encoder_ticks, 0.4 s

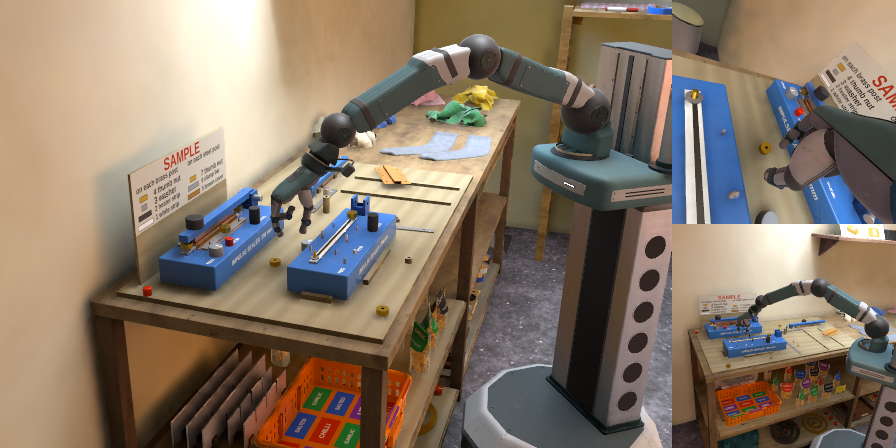R joints -2 59 60 24 0, 809 45 90, -1 0 -100, 100 4 -1, 21, tips 15 21 124, 15 72 125, 7 43 74. Torso joints 642. Base. Camera 1187 1494 701, -29 -88 -37, -95 31 1
2022,2719,2732,2325,2052,21,15,21,124,15,72,125,7,43,74,642,0,0,2048

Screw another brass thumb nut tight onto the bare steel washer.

2026,2864,2503,2402,2047,21,15,22,125,15,71,125,7,43,74,642,0,0,2048
